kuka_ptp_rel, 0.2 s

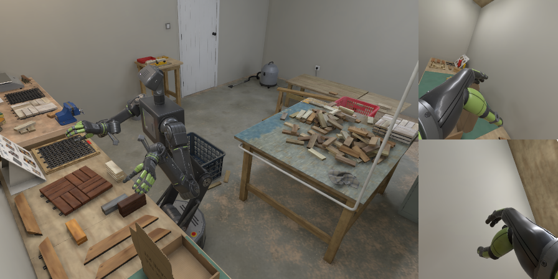R joints 61 15 -66 125 -31 -82 33, 512 11 414, 95 -14 -27, 31 46 83, 60, tips 15 9 124, 24 84 125, 6 84 125, -10 41 66, -21 39 60. L joints 8 42 33 143 0 -90 90, 393 503 412, 92 20 -35, 8 -94 -34, 96, tips 15 12 123, 21 -106 124, 4 -106 125, -13 -107 122, -28 -104 102. Torso joints 462. Base. Camera 589 1326 1126, -48 -69 -54, -83 56 1

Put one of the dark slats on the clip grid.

R: PTP_REL {A1 1.82, A2 -4.78, A3 -4.48, A4 -3.53, A5 7.81, A6 -4.17, A7 -9.49}
R: GRIP(60.3)
L: PTP_REL {A1 0.13, A2 0.10, A3 -0.04, A4 0.01, A5 0.06, A6 -0.14, A7 0.00}
